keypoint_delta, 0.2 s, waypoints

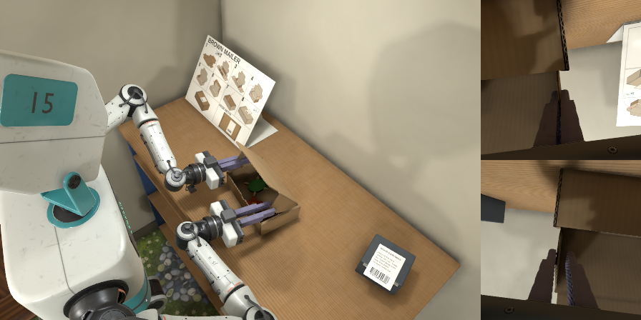R 82 860 560, 88 17 44, -44 -2 90, 16. L 19 864 765, 86 16 48, -49 2 87, 2. Base. Camera 979, 0 75 66, 100 0 0

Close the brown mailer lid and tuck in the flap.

R484497483500501500500501500 L500501500497503505502502497
